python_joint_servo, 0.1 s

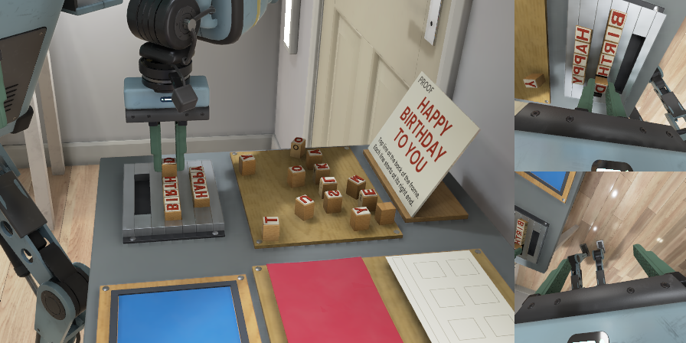R joints 143 49 -86 126 -67 98 -101, 387 -193 194, 0 0 -100, 0 -100 0, 110. L joints 123 34 -93 123 89 -87 44, 405 106 41, 0 -1 -100, -70 -72 1, 20. Torso joints 335. Base. Camera 963 -470 493, -50 71 -51, 81 59 4
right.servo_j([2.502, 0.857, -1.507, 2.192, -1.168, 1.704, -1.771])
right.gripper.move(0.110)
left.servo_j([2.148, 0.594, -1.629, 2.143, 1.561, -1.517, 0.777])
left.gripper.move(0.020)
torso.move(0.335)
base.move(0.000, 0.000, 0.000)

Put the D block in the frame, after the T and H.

left.servo_j([2.138, 0.590, -1.635, 2.135, 1.548, -1.511, 0.774])
left.gripper.move(0.000)
